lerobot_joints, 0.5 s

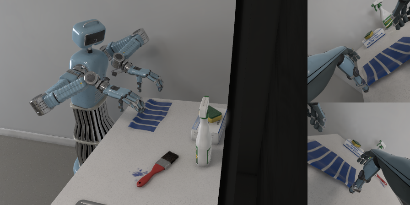R joints -5 88 39 123 66 -62 39, 531 -383 90, 17 -1 -99, 98 -7 17, 106, tips 16 27 126, 25 150 128, 7 150 127, -11 151 122, -28 153 105. L joints 126 27 -83 106 55 -90 105, 546 -159 89, 18 -1 -98, -98 7 -18, 108, tips 16 -25 127, 25 -153 127, 7 -153 127, -11 -154 123, -28 -155 104. Torso joints 253. Camera 1051 -1419 758, -32 81 -49, 94 32 -8
{"right_j1.pos": -5.2, "right_j2.pos": 87.6, "right_j3.pos": 39.4, "right_j4.pos": 123.1, "right_j5.pos": 66.2, "right_j6.pos": -62.1, "right_j7.pos": 39.1, "right_grip.pos": 98, "right_thumb_x.pos": 16.3, "right_thumb_y.pos": 27.5, "right_thumb_z.pos": 126.3, "right_index_x.pos": 25.2, "right_index_y.pos": 149.8, "right_index_z.pos": 127.9, "right_middle_x.pos": 6.9, "right_middle_y.pos": 150.3, "right_middle_z.pos": 127.4, "right_ring_x.pos": -11.4, "right_ring_y.pos": 151.0, "right_ring_z.pos": 122.2, "right_little_x.pos": -28.0, "right_little_y.pos": 153.4, "right_little_z.pos": 105.2, "left_j1.pos": 125.7, "left_j2.pos": 27.3, "left_j3.pos": -82.8, "left_j4.pos": 106.3, "left_j5.pos": 54.9, "left_j6.pos": -90.5, "left_j7.pos": 105.3, "left_grip.pos": 100, "left_thumb_x.pos": 16.3, "left_thumb_y.pos": -24.5, "left_thumb_z.pos": 127.0, "left_index_x.pos": 24.7, "left_index_y.pos": -153.2, "left_index_z.pos": 127.1, "left_middle_x.pos": 6.6, "left_middle_y.pos": -153.2, "left_middle_z.pos": 127.3, "left_ring_x.pos": -11.3, "left_ring_y.pos": -153.6, "left_ring_z.pos": 122.7, "left_little_x.pos": -28.0, "left_little_y.pos": -154.9, "left_little_z.pos": 103.9, "t1.pos": 252.8}

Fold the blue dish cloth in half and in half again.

{"right_j1.pos": -1.3, "right_j2.pos": 97.5, "right_j3.pos": 27.3, "right_j4.pos": 115.7, "right_j5.pos": 70.8, "right_j6.pos": -55.0, "right_j7.pos": 40.3, "right_grip.pos": 98, "right_thumb_x.pos": 16.3, "right_thumb_y.pos": 26.8, "right_thumb_z.pos": 126.3, "right_index_x.pos": 25.2, "right_index_y.pos": 150.0, "right_index_z.pos": 127.9, "right_middle_x.pos": 6.8, "right_middle_y.pos": 150.5, "right_middle_z.pos": 127.4, "right_ring_x.pos": -11.3, "right_ring_y.pos": 150.7, "right_ring_z.pos": 122.0, "right_little_x.pos": -27.6, "right_little_y.pos": 152.6, "right_little_z.pos": 105.9, "left_j1.pos": 122.8, "left_j2.pos": 26.1, "left_j3.pos": -82.8, "left_j4.pos": 98.7, "left_j5.pos": 56.8, "left_j6.pos": -86.2, "left_j7.pos": 99.7, "left_grip.pos": 100, "left_thumb_x.pos": 16.2, "left_thumb_y.pos": -24.5, "left_thumb_z.pos": 126.0, "left_index_x.pos": 24.6, "left_index_y.pos": -153.4, "left_index_z.pos": 127.0, "left_middle_x.pos": 6.5, "left_middle_y.pos": -153.0, "left_middle_z.pos": 127.1, "left_ring_x.pos": -11.3, "left_ring_y.pos": -153.9, "left_ring_z.pos": 122.6, "left_little_x.pos": -27.4, "left_little_y.pos": -154.4, "left_little_z.pos": 104.2, "t1.pos": 252.9}
